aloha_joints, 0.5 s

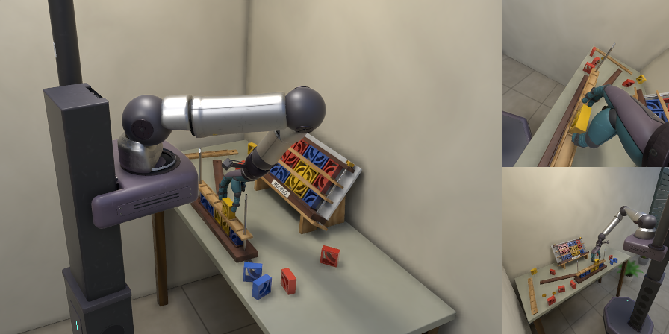R joints 37 82 48 108 -41 21 -57, 379 152 133, -21 3 -98, 12 99 0, 65, tips 15 6 124, 24 86 125, 7 87 125, -10 41 63, -22 40 58. Torso joints 888. Base. Camera -363 -1013 960, 51 73 -45, 83 -56 4
[0.654, 1.440, 0.831, 1.890, -0.719, 0.366, -0.989, 0.68, 0.015, 0.006, 0.124, 0.024, 0.086, 0.125, 0.007, 0.087, 0.125, -0.010, 0.041, 0.063, -0.022, 0.040, 0.058, 0.888, 0.000, 0.000, 0.000]

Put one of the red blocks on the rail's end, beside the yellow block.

[0.759, 1.312, 0.887, 1.969, -0.681, 0.357, -0.957, 0.52, 0.015, 0.019, 0.124, 0.024, 0.074, 0.125, 0.007, 0.075, 0.125, -0.010, 0.040, 0.066, -0.022, 0.039, 0.059, 0.888, 0.000, 0.000, 0.000]
